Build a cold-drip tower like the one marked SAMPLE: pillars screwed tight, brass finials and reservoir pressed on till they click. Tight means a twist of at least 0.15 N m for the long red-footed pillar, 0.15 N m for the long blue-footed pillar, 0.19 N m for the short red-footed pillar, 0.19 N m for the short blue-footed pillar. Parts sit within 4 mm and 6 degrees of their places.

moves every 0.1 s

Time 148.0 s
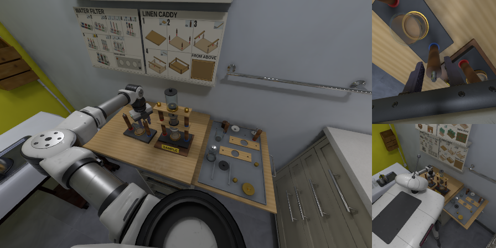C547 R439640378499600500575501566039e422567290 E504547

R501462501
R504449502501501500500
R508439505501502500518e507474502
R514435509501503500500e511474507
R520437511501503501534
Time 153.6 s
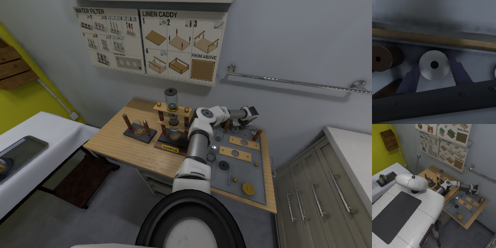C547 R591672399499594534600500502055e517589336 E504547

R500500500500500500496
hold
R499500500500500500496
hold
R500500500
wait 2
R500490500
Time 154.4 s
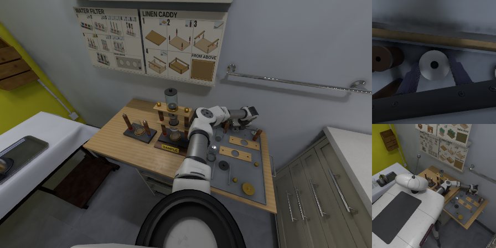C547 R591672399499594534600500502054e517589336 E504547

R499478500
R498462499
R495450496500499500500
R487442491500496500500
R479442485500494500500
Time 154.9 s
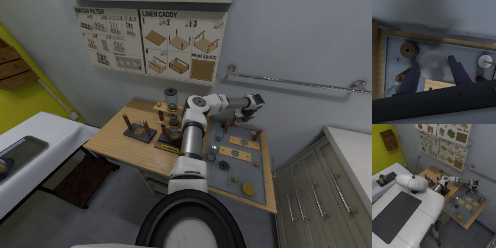C547 R587647396499594535600499505054e509576338 E504547

R470447479500494500500
R463453473499493501500
R456461468499492501500
R452469465499491500500
R449475463499490500500
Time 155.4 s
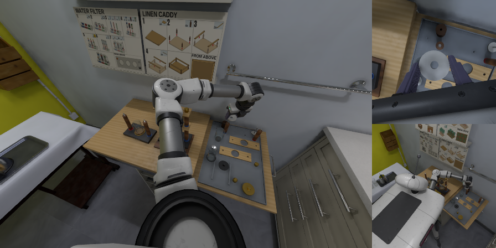C547 R564625380494594535598499519054e485558335 E504547

R448478462499489501500e452481482
R448479462499488501500
R448479462498488500500
R449475464499487500500e453496476
R449472465499486501500e455499474
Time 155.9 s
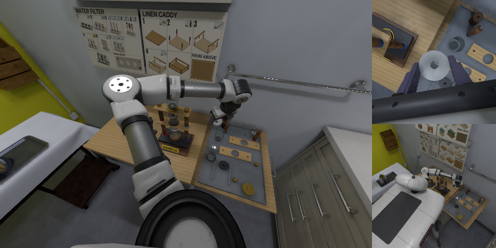C547 R537613360487594532591499541054e459550323 E504547

R448471469499485501500
R446470472499485500500
R443471477499484500500
R439476482499483500500
R436483488499482501500
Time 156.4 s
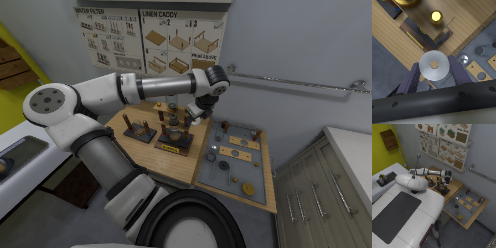C547 R506598348478594526576499565054e437544301 E504547

R434489492499482500500e467504453
R433495496500482500500e469509454
R432499500500482500500
R433503504500482501500
R434507508500482501500e488500467
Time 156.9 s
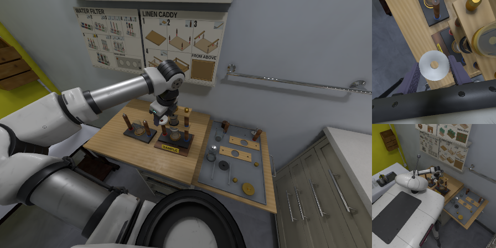C547 R469597347471594517550500587054e421547277 E504547

R436510513500482500500
R438512520500482500500
R443516529500483501500
R450520538500484501500
R461525545501485501500
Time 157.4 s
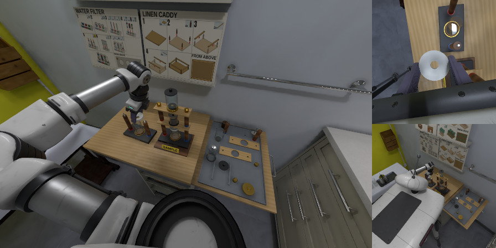C547 R439606362467594506520501598054e419551275 E504547

R471530550501485501500
R480537550501487501500
R488543546501489501500
R494545533501493501500
R499543519501497500500
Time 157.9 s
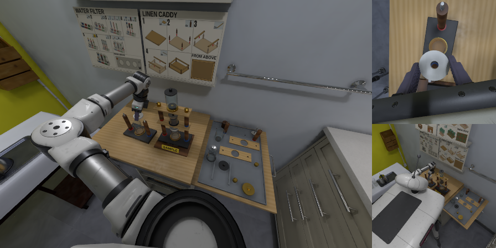C547 R430627383466594499500501600054e426563296 E504547

R501532509
R502520504
R501509501
hold
hold
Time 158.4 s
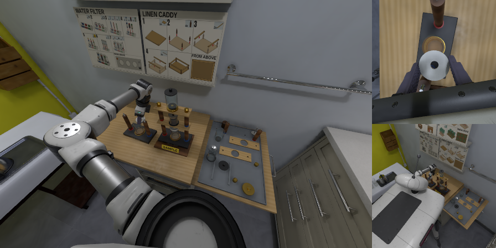C547 R430635385466594500500500600054e427568298 E504547

R490502501
R480505501500500501500
R479509500
R484512500
R491512501501500501500
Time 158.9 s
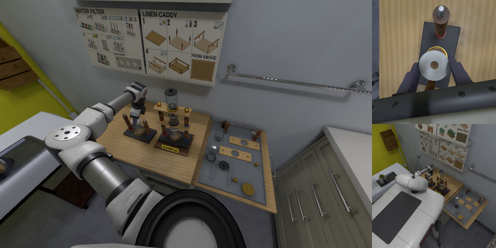C547 R422639385465594500500500600054e426570297 E504547

R497511501
R500507500
hold
hold
R500502500
R500501500500500500516
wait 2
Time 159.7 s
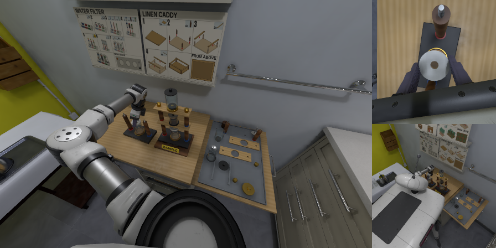C547 R422641385465594500500499600054e426571297 E504547

hold
R500500500
hold
R500498500
R500491500
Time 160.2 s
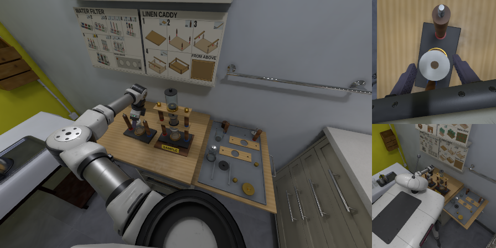C547 R422640385465594501500499600070e426571297 E504547

R501483501
R507476503
R514470507500502500500
R525463511499511499500
R534456515499522498505
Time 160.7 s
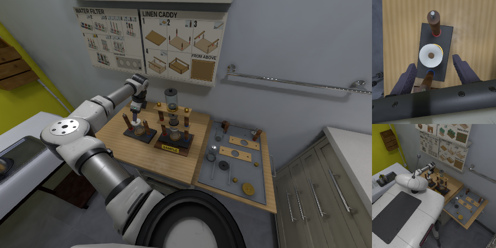C547 R428626388465594503507500600070e428564299 E504547

R541453516499531497500
R546454516499536496507
R550457514498540496500e507488504
R553460512498543496500
R557465508497544496500
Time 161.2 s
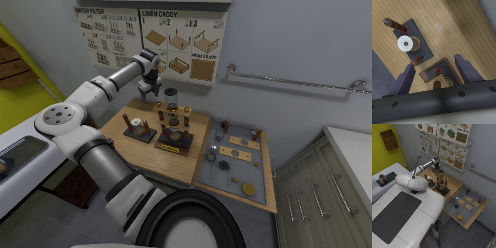C547 R453602396480596519569500572077e432555301 E504547

R560471503496545497500
R564478498496546498500
R565484494496547498500
R566493489495546499500
R565501484495545500500
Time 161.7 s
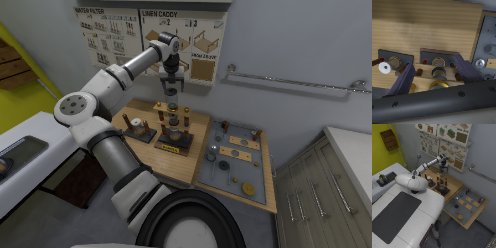C547 R488591394501598519600500494077e439553309 E504547

R563510479496544501500
R559517475496542501500
R554526473496540502500
R550534473497539502500
R546539473497537502500
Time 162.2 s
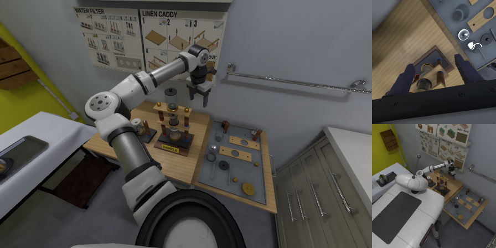C547 R519602380508599508566501425077e447560318 E504547

R544541473498534503500
R543542474498531503500
R543543475498529503500
R542543476499527502500e524525517
R542543477500524502500
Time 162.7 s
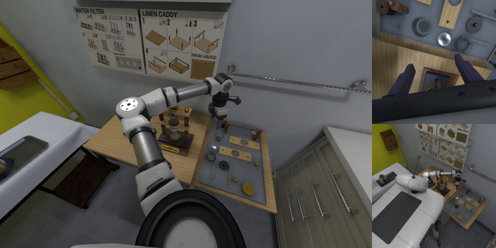C547 R541623368504600501518500402077e459572328 E504547

R542544478500522502500
R542545478500520502500
R542545478500517501500
R541545479501515501500
R537543481501512501500
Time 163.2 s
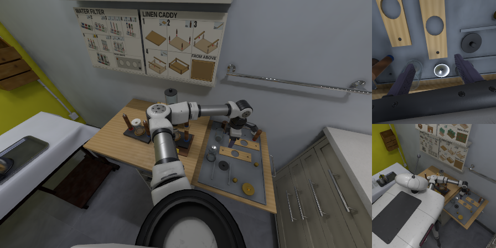C547 R566651354500600500477500403077e478583335 E504547

R532540484500508500500
R522533489500504500500
R513524494
R506512497
hold
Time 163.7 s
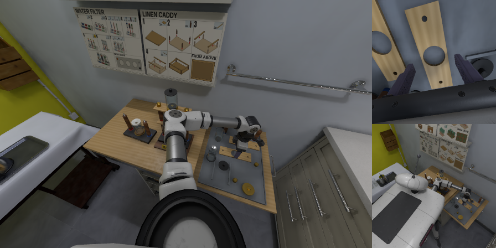C547 R577666349500600500469500405077e489591337 E504547

hold
hold
R500509500
R501517499
R501520499
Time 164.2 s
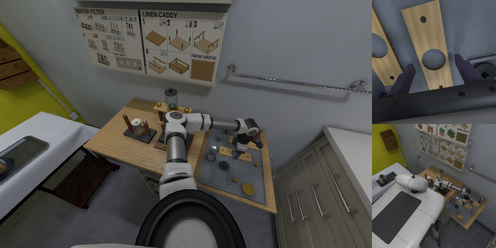C547 R577671349500600500470500405077e489593336 E504547

R501516500
R500510500
R500503500500500500495
hold
hold
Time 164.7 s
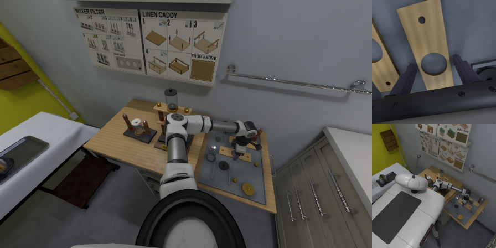C547 R577674349500600500470500405072e490595336 E504547

R500500500500500499495
hold
R500500500500500500495
hold
R500500500500500500495
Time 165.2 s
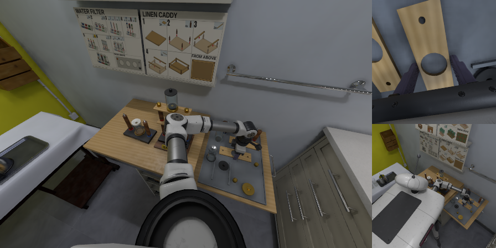C547 R577674349500600500470500405062e490595336 E504547

hold
R500500500500500500495
hold
R500500500500500500495
hold
R500500500500500500504
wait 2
R500490500
R499477500
R492462499e489484501
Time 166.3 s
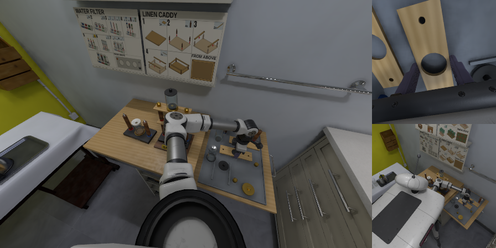C547 R577670349500600500470500405058e489593336 E504547

R484452497
R469450494
R455453491
R446461487500501500500
R441469484
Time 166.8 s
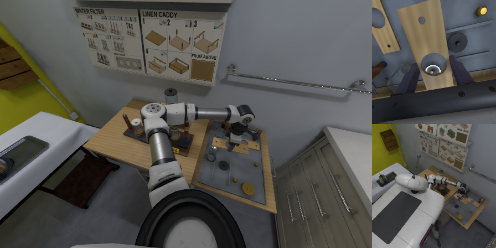C547 R558645345501600501469501405058e468580332 E504547

R438476482499501501500e441488470
R436481481
R435484481499501501500
R434485482
R433486485499501500500
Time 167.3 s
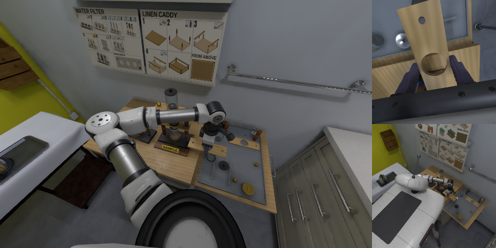C547 R523634335500600501468501405058e436574311 E504547

R433486491499502500500e454497439
R433485499e461500439
R433484506500501500500
R434484514
R435485520500501501500
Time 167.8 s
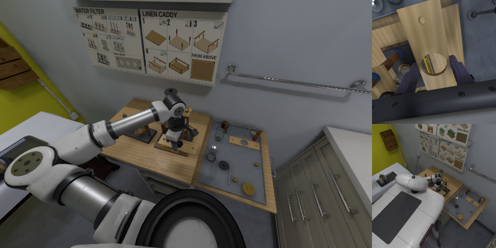C547 R487625336501600500465501406058e417572279 E504547

R436487525500501501500
R437491528500501500500
R437494530
R438497532501501501500
R438500534501501501500
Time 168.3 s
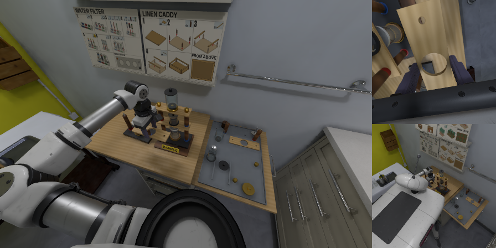C547 R453621351501600500463500407058e414571270 E504547

R439502535
R443504534
R448505531501501501500
R460504524
R473503517
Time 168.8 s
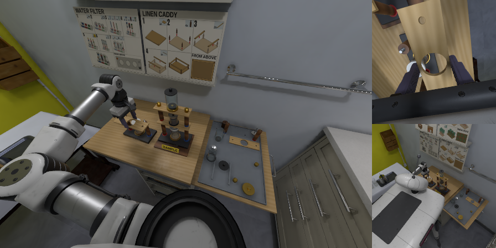C547 R426622366501600500462500407058e416572277 E504547

R486502510
hold
hold
hold
R501501510
